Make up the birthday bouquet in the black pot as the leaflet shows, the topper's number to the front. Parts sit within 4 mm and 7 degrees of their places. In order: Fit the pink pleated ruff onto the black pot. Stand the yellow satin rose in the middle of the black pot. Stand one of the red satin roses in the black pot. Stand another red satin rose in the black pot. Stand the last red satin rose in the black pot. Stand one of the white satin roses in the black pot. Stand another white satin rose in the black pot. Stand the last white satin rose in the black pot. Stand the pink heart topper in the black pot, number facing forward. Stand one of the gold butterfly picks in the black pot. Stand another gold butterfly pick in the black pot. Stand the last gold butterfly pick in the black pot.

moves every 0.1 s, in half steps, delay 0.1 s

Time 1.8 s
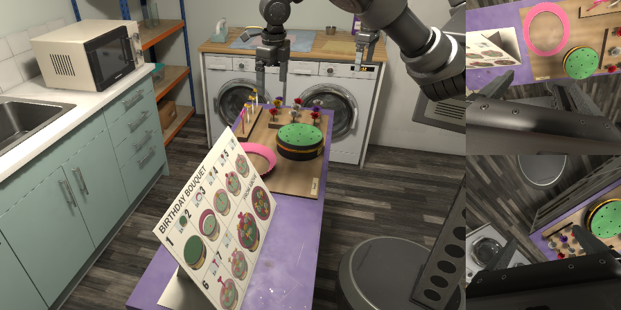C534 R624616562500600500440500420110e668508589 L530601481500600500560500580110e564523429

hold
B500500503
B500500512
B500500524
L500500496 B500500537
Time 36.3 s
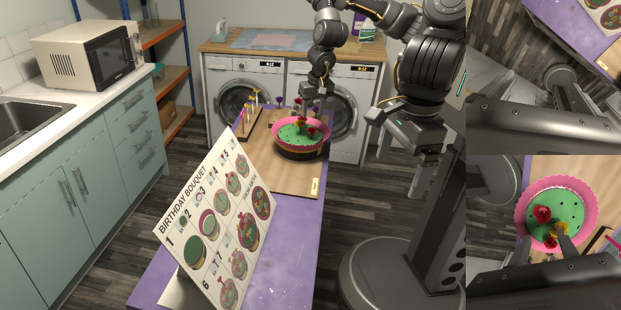C534 R570645522497599510402499481051e577546568 L580601374500600500488500599110e640523360

R498518616500526500500e529514602
R499518614502528499500e534514599
R501518613502530499500e539516595
R501518613500530500500
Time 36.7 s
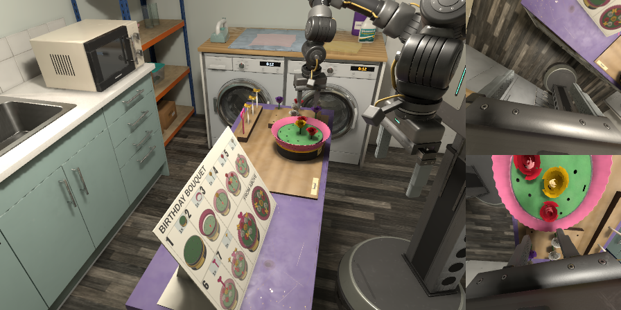C534 R569648544500599510400500497051e582548589 L580601375500600500488500599110e640523360

R499518614501528502500
R500518615500524500500
R500518615502520499500
R501518613500516500500
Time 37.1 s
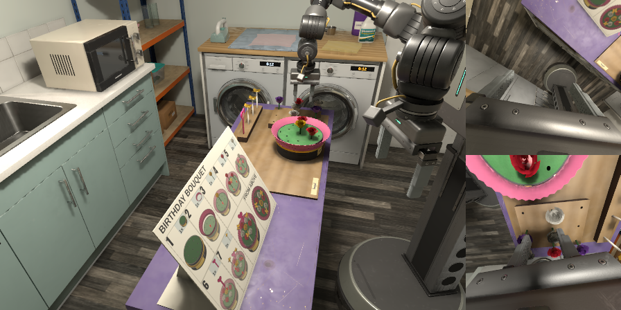C534 R569651566502599510401500515051e591553607 L580601375500600500488500599110e640523360

R500518611501514502500e559524569
R500522595501510502500
R499528562503506501500
R500526530502504499500
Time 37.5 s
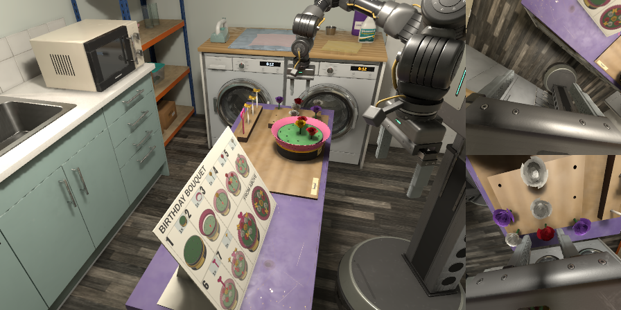C534 R569655587502600510403500525051e602558621 L580601375500600500488500599110e640523360

hold
R498504501
hold
R502500499
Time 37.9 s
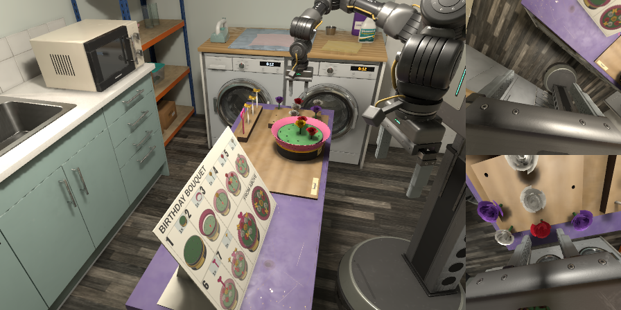C534 R569658590503599510404500526051e603561623 L580601375500600500488500599110e640523360

R502502499
R502518499
R502536499e493536504
R502548499
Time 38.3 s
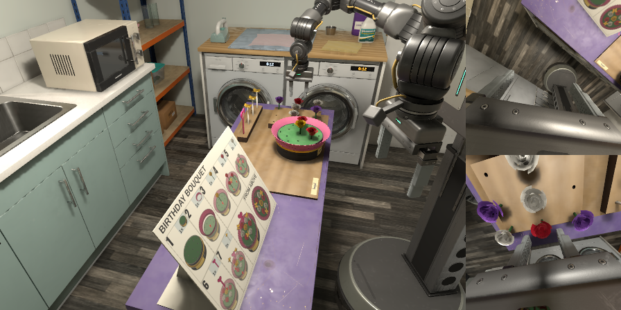C534 R569659590503599510404500526051e603561623 L580601375500600500488500599110e640523360

R500546500
R500530500e497524504
R500512500
hold
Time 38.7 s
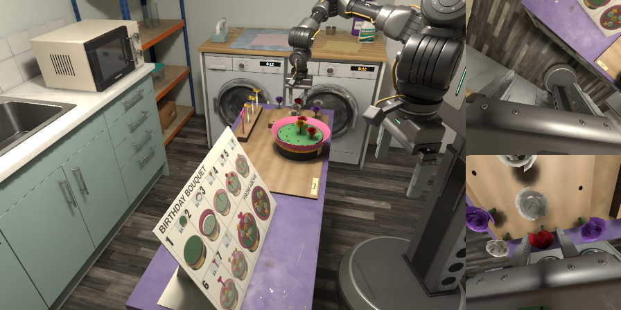C534 R569668590503599510404500526051e601568623 L580601375500600500488500599110e640523360

R500500500500500500470
hold
R500500500
hold
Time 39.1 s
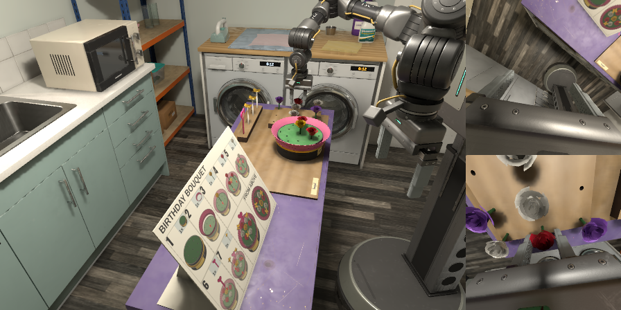C534 R569668590503599510404500526041e601569623 L580601374500600500488500599110e640523360

R502496499
R502480499
R500458500
R499434498
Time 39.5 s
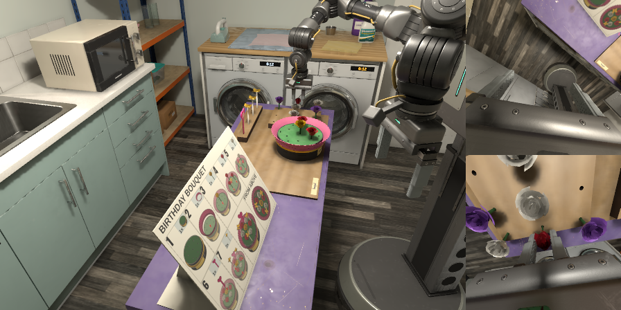C534 R569667590503599510404500526026e602569623 L580601375500600500488500599110e640523360

R500416496500502500500
R496400480500506500500e510442493
R489396458500512500500e492424468
R478416428500516500500e468422443
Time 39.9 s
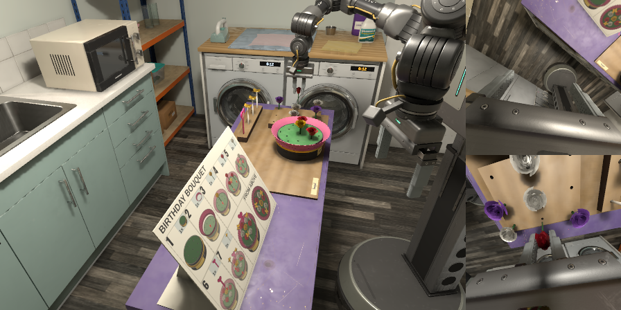C534 R569652589503599510404500528023e605561624 L580601375500600500488500599110e640523360

R472446404502520499500
R467474386502524499500
R464492381499528498500
R464500381499532498500
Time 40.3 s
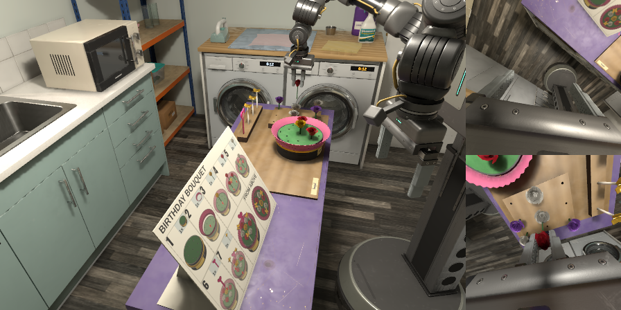C534 R564640573504599510408499540023e596550611 L580601374500600500488500599110e640523360

R466502380500532500500
R465502378500530500500e443496396
R467502377498528501500e452496396
R465500378498524501500e463484386
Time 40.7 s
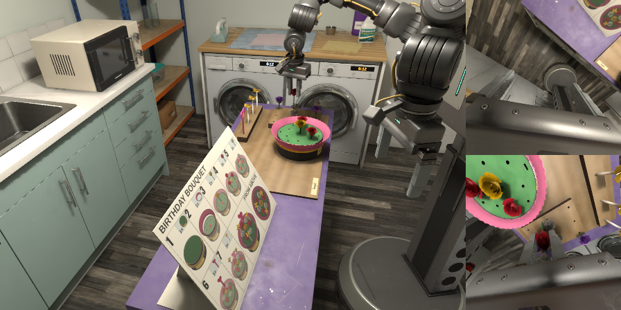C534 R558640550507599509418500558023e583549592 L580601375500600500488500599110e640523360

R466502380498520501500e466488384
R466506389500516500500e471500389
R470514400500512500500
R482524435
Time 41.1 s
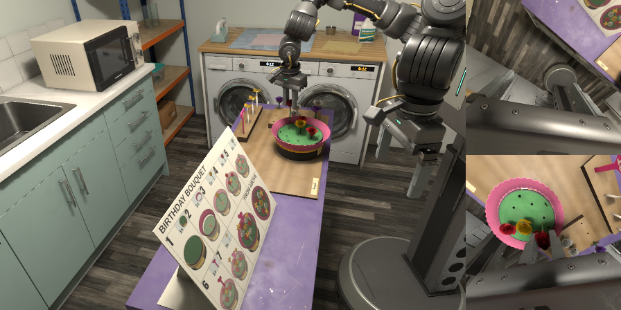C534 R551640527508599508428500569023e577547570 L580601374500600500488500599110e640523360

R491530471
R498522496
hold
hold
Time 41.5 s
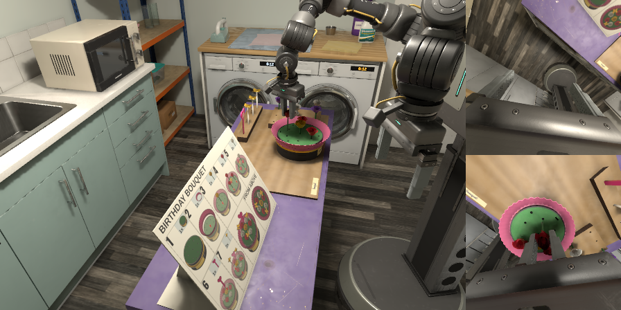C534 R549645518508599508429500571023e574551561 L580601374500600500488500599110e640523360

hold
hold
R500500500
R499502503
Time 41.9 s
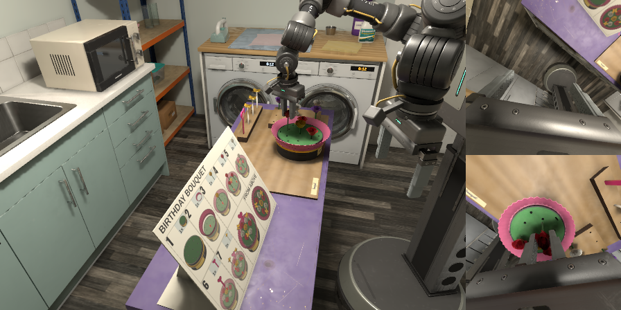C534 R549645518508599508429500571023e574551561 L580601374500600500488500599110e640523360

R499510503
R499520503
R501530502
R500534500
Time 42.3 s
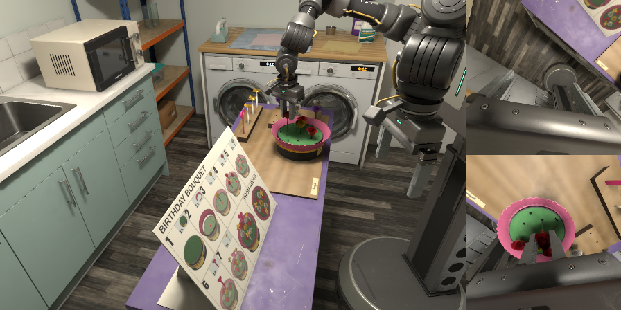C534 R549647519508599508429500571023e573553561 L580601375500600500488500599110e640523360

R500542500
R500548500
R501552502
R501544502
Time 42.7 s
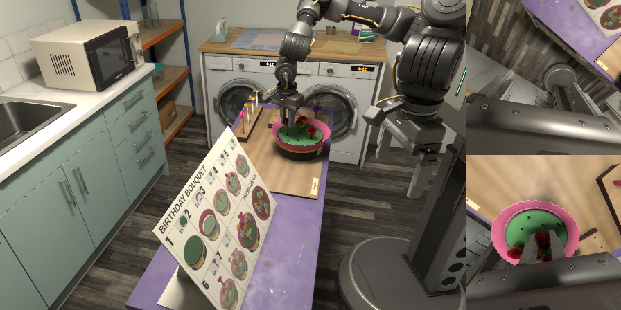C534 R549655519508599508429500571023e572558561 L580601374500600500488500599110e640523360

R500528500
R500512500
hold
hold
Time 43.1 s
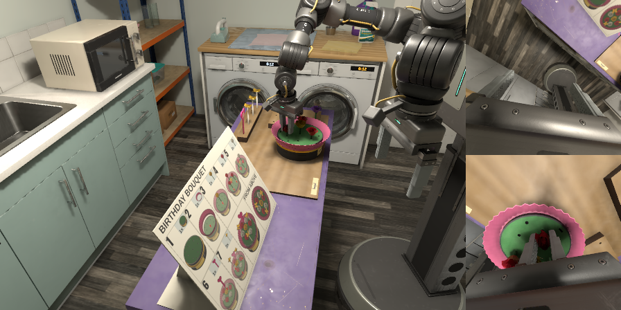C534 R549661519508599508429500571023e571562560 L580601375500600500488500599110e640523360

R500500500500500500521
hold
hold
hold
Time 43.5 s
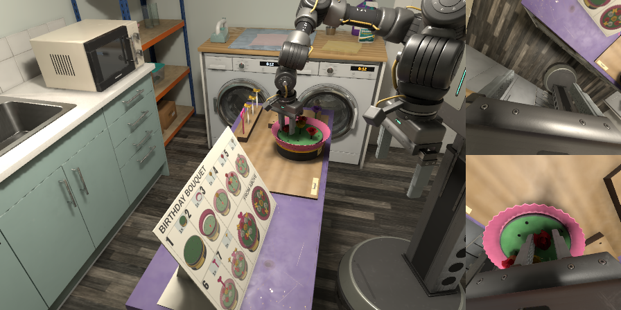C534 R549661519508599508429500571042e571562560 L580601375500600500488500599110e640523360

R501490502
R501474502
R501448502498500501507
R502422504
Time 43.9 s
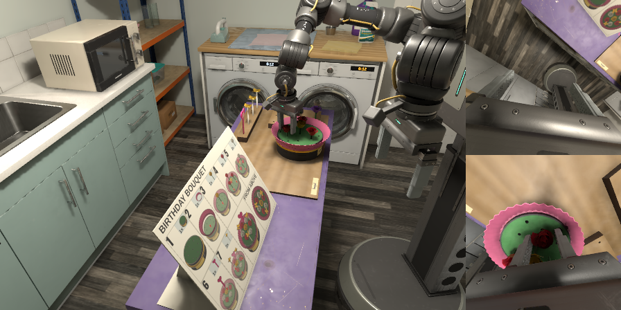C534 R549659519508599508429500571044e571561561 L580601374500600500488500599110e640523360

R509422525500500500500e521440527
R520450560
R529488589
R533514605
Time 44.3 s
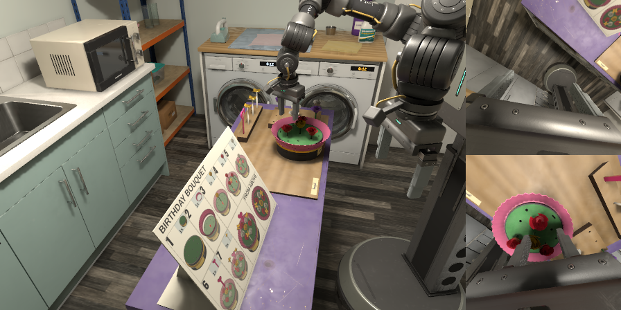C534 R550646523507599507429500571051e575551567 L580601374500600500488500599110e640523360

R533526609
R533532609
R533530605
R533530602
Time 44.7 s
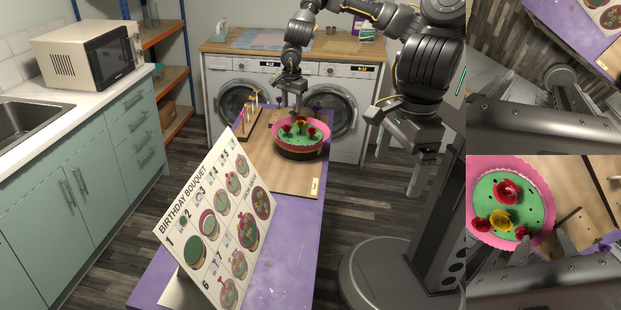C534 R556650544507599507429500571051e579553586 L580601375500600500488500599110e640523360

R528532587e533516571
R519536558
R508530528
R502518508
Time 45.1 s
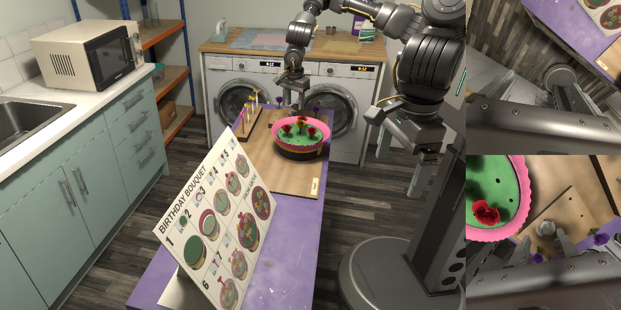C534 R561656560508599507429500571051e585557600 L580601375500600500488500599110e640523360

hold
hold
hold
R500516500e496522505
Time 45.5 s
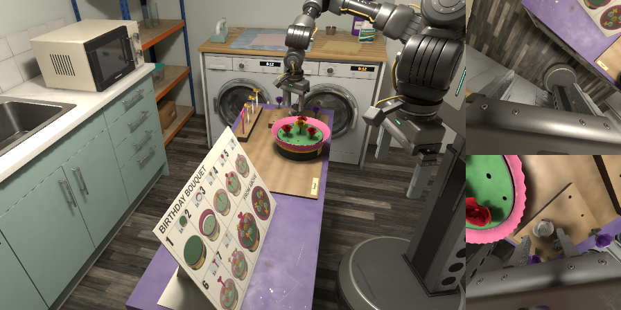C534 R561659561508599507429500571051e585558600 L580601374500600500488500599110e640523360

R498536501e492540506
R499550503e489546501
R499548503500500500470e492538502
R500530500e495522498
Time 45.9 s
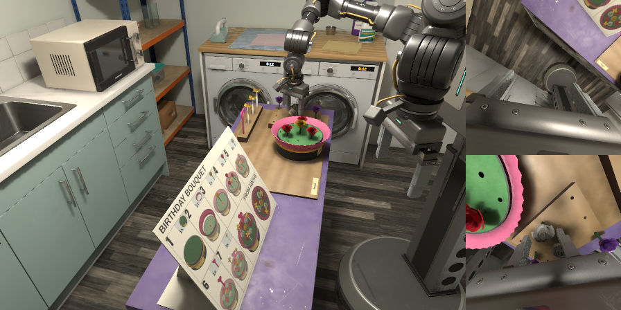C534 R561664561508599507429500571051e584564601 L580601375500600500488500599110e640523360

hold
R502502499501500502500
hold
R500500500
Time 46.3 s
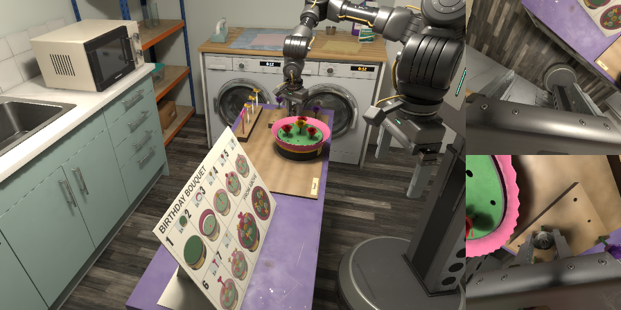C534 R561668561508599507429500571035e583567601 L580601375500600500488500599110e640523360

R498498501
R498484501
R500464500
R502440499500502500500
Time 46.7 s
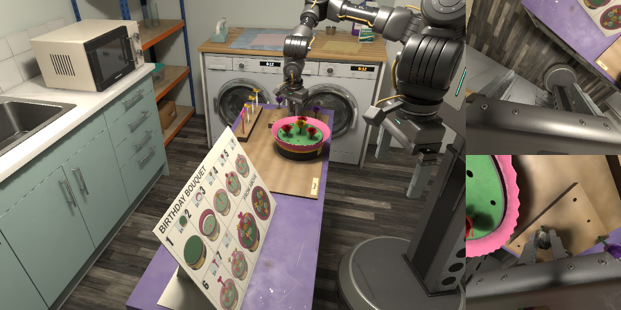C534 R561667562507599508429500571025e583566601 L580601375500600500488500599110e640523360

R504424495500504500500
R507410483500510500496
R513404464500516500500
R520414440499526498500e501442468
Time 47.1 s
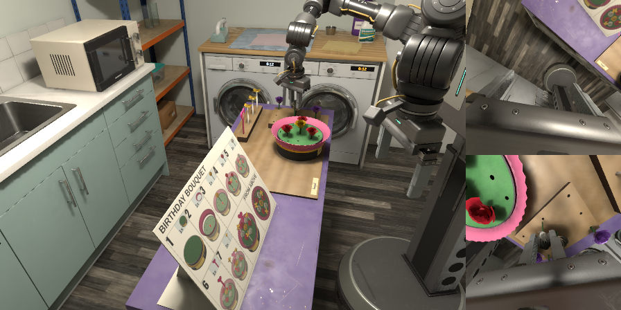C534 R562654560507600507432500573024e586558602 L580601375500600500488500599110e640523360

R528428420501534497500e494438449
R531444405501540497500e489440436
R535452398500544500500e486454435
R535466395500542500500e482470435
